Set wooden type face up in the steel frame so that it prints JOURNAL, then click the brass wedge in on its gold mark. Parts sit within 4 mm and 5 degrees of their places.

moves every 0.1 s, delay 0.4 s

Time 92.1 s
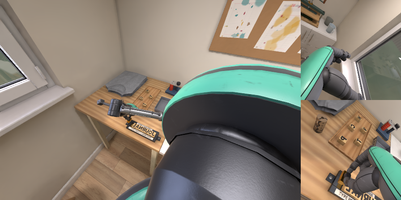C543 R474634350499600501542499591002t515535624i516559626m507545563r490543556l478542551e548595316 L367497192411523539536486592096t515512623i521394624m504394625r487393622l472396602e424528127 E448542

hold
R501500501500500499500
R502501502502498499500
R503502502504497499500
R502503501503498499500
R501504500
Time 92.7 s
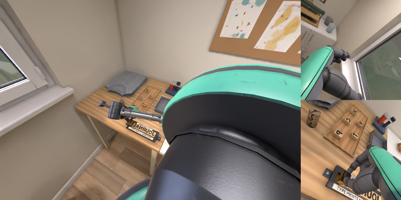C543 R475635349500600500544500590002t515535624i516559626m507545563r490543556l478542551e548596315 L367497192411523539536486592096t515512623i521394624m504394625r487393622l472396602e424528127 E448542

R500504500
R500504500
R500504500
R500505500
R500505500
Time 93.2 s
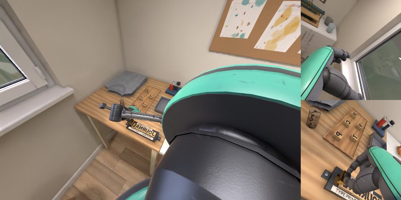C543 R476636350502600504542495591002t515535624i516559626m507545563r490543556l478542551e550595315 L367497192411523539536486592096t515512623i521394624m504394625r487393622l472396602e424528127 E448542

R500504500t501513496
R500504499
R500504499
R501504500501500502500
R501504500502500503500
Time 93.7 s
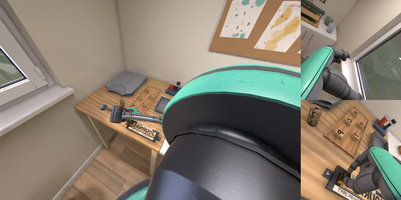C543 R476639350502600504542496591002t515535624i516559626m507545563r490543556l478542551e550596314 L367497192411523539536486592096t515512623i521394624m504394625r487393622l472396602e424528127 E448542

R501503500502500503500
R500502500
R500501500
hold
hold
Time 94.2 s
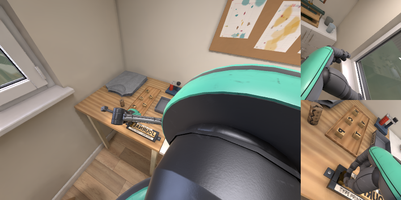C543 R477641349499600506542495591002t515534624i516559626m507545563r490543556l478542551e551596313 L367497192411523539536486592096t515512623i521394624m504394625r487393622l472396602e424528127 E448542

hold
R501501500
R500503501
R500505501
R500507500
R501509500500500500500
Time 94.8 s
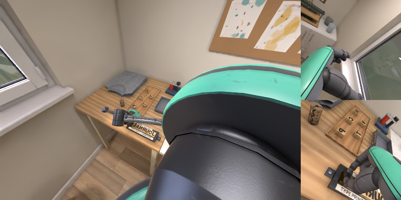C543 R476642349498600506542495591002t515534624i516559626m507545563r490543556l478542551e552596313 L367497192411523539536486592096t515512623i521394624m504394625r487393622l472396602e424528127 E448542

R501510500
hold
hold
R502510499
R502511499
